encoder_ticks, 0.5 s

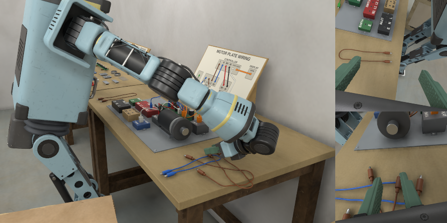R joints 75 59 -98 31 -30 108 -144, 359 -518 41, -24 84 -49, 96 27 -1, 30. L joints -26 55 62 130 124 -103 116, 211 380 251, 0 -70 -71, -100 -1 1, 99. Torso joints 479. Base. Camera -190 -1262 518, 43 83 -35, 89 -46 0
2898,2720,934,2406,1710,3274,415,30,1755,2679,2758,3526,3458,882,3366,99,479,0,0,2048

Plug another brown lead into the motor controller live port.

2878,2684,940,2356,1721,3289,403,30,1755,2679,2757,3526,3458,882,3366,99,479,0,0,2048
